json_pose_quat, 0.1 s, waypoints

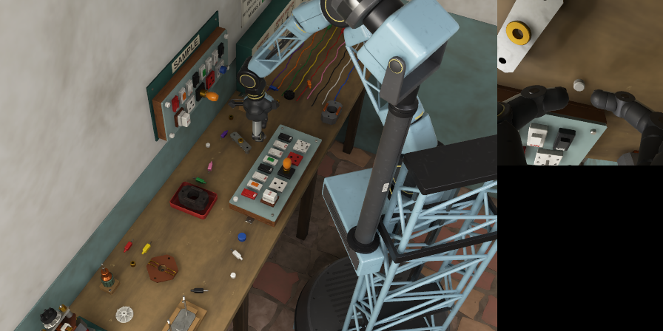R 551 312 832, -4 -14 -99, 89 -45 3, 25, tips 0 -25 157, 30 125 157, 0 23 160, -30 125 157. Camera -799 734 2347, 61 -17 -77, -26 -97 1
{"arm": {"position": [0.551, 0.312, 0.832], "rotation": [0.048, 0.849, 0.523, -0.053], "gripper": 0.025, "thumb": [0.000, -0.025, 0.157], "index": [0.030, 0.125, 0.157], "middle": [0.000, 0.023, 0.160], "ring": [-0.030, 0.125, 0.157]}}

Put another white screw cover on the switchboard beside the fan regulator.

{"arm": {"position": [0.548, 0.305, 0.805], "rotation": [0.047, 0.848, 0.525, -0.053], "thumb": [0.000, -0.025, 0.158], "index": [0.030, 0.125, 0.156], "middle": [0.000, 0.023, 0.159], "ring": [-0.030, 0.124, 0.158]}}
